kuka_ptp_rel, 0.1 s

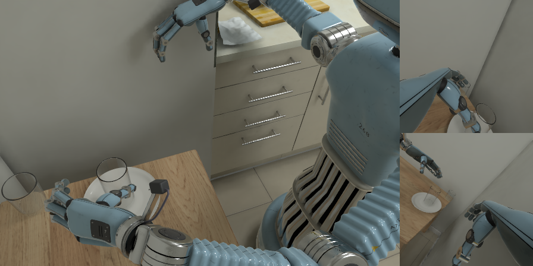R joints 3 91 49 130 84 -83 42, 460 -318 1030, 0 0 -100, 100 0 0, 108, tips 16 23 126, 25 155 127, 7 155 127, -11 156 122, -28 156 103. L joints 74 31 -16 60 85 -59 22, 748 -11 962, -30 -79 -54, -93 36 0, 108, tips 16 -22 127, 25 -155 127, 6 -155 127, -11 -156 122, -27 -154 105. Torso joints 245. Camera 670 378 1502, -23 -63 -74, -94 34 0

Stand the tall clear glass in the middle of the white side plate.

END
